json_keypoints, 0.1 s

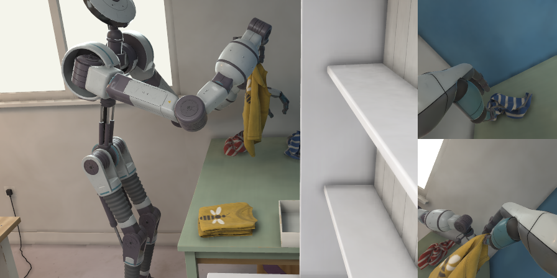R 658 191 1325, -4 42 -91, -8 90 42, 0, tips 23 53 153, 31 70 156, 4 58 154. L 720 409 1003, 25 6 -97, -93 -25 -25, 48, tips 21 -23 153, 30 -92 154, 6 -92 154. Base. Camera 970 -1756 1685, -27 90 -35, 96 26 -7
{"right": {"points": [661.9, 141.2, 1434.4, 658.5, 182.0, 1321.1, 656.9, 200.1, 1329.5], "thumb": [23.2, 52.8, 153.2], "index": [31.5, 70.2, 155.9], "middle": [4.4, 58.4, 153.9]}, "left": {"points": [690.6, 401.7, 1118.6, 688.5, 400.4, 993.9, 752.0, 417.7, 1011.2], "thumb": [20.9, -23.4, 152.9], "index": [29.6, -91.6, 154.4], "middle": [6.0, -92.1, 154.4]}, "base": [0.0, 0.0, 0.000]}

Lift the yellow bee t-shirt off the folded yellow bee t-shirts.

{"right": {"points": [661.9, 141.1, 1434.6, 658.5, 182.0, 1321.4, 656.8, 200.1, 1329.7], "thumb": [25.1, 82.4, 139.8], "index": [28.9, 46.8, 145.9], "middle": [6.4, 50.8, 149.4]}, "left": {"points": [690.5, 401.4, 1118.7, 688.4, 400.1, 994.0, 751.8, 417.3, 1011.2], "thumb": [20.8, -23.7, 152.9], "middle": [6.0, -92.2, 154.2]}}
